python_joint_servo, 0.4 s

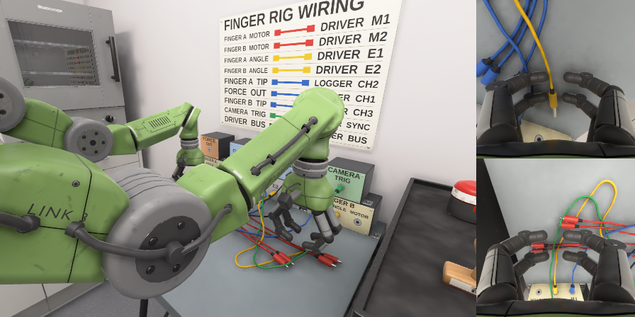R joints 7 -15 59 67 123 145 26, 478 -242 59, 0 0 -100, 1 100 0, 21, tips 19 -18 131, 18 18 131, -18 18 131, -18 -18 131. L joints 2 13 32 55 138 123 73, 572 215 -1, 1 -1 -100, -47 88 -1, 20, tips 19 18 131, 18 -18 131, -18 -18 131, -18 18 131. Torso joints 726. Base. Camera 86 -402 370, 73 61 -32, 65 -76 1
right.servo_j([0.114, -0.257, 1.027, 1.176, 2.138, 2.528, 0.458])
right.gripper.move(0.021)
right.move_thumb(0.019, -0.018, 0.131)
right.move_index(0.018, 0.018, 0.131)
right.move_middle(-0.018, 0.018, 0.131)
right.move_ring(-0.018, -0.018, 0.131)
left.servo_j([0.042, 0.219, 0.564, 0.963, 2.406, 2.153, 1.276])
left.gripper.move(0.020)
left.move_thumb(0.019, 0.018, 0.131)
left.move_index(0.018, -0.018, 0.131)
left.move_middle(-0.018, -0.018, 0.131)
left.move_ring(-0.018, 0.018, 0.131)
torso.move(0.726)
base.move(0.000, 0.000, 0.000)

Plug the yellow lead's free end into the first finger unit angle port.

right.move_thumb(0.019, -0.019, 0.131)
right.move_index(0.018, 0.019, 0.131)
left.servo_j([0.041, 0.226, 0.562, 0.951, 2.393, 2.159, 1.273])
left.move_thumb(0.019, 0.018, 0.130)
